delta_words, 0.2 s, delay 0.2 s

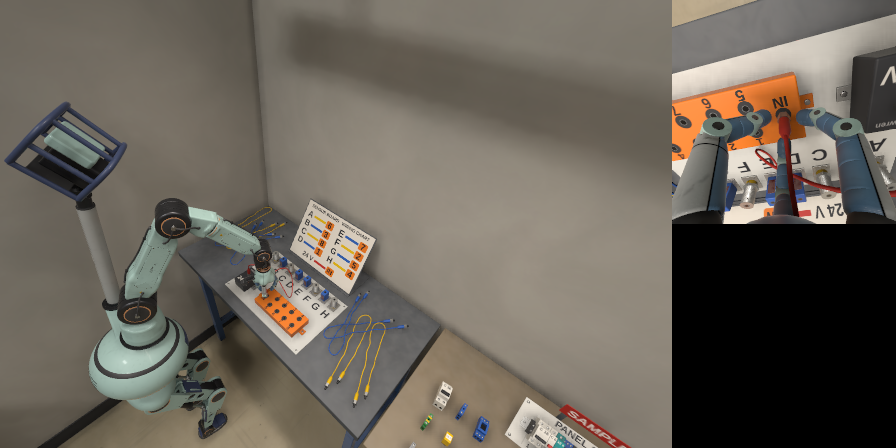R -230 1126 867, 0 100 1, -9 -1 100, 34, tips 0 -25 146, 21 12 146, -22 13 147. Base. Camera 1191, 5 64 77, 100 -7 0

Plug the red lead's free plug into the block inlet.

R near 2 tipaway 0 close 13t500507500i494497500m507495500
